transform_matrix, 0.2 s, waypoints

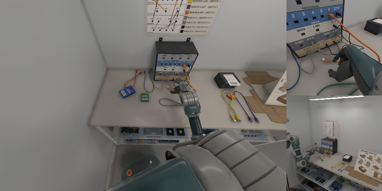R 450 -394 66, 58 22 -79, 36 -93 -1, 14, tips 15 27 123, 16 68 125, 6 44 74, -10 41 66, -21 39 59. Base. Camera 118 -31 633, 53 -21 -82, -37 -93 0
matrix: 0.736 0.355 0.577 0.450 0.276 -0.935 0.224 -0.394 0.618 -0.005 -0.786 0.066; gripper: 0.014; thumb: 0.015 0.027 0.123; index: 0.016 0.068 0.125; middle: 0.006 0.044 0.074; ring: -0.010 0.041 0.066; little: -0.021 0.039 0.059
base: 0.000 0.000 0.000

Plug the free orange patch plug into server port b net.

matrix: 0.718 0.367 0.592 0.478 0.283 -0.930 0.233 -0.424 0.636 0.000 -0.772 0.049; gripper: 0.003; thumb: 0.016 0.036 0.122; index: 0.016 0.058 0.123; middle: 0.006 0.044 0.072; ring: -0.010 0.041 0.064; little: -0.021 0.040 0.058
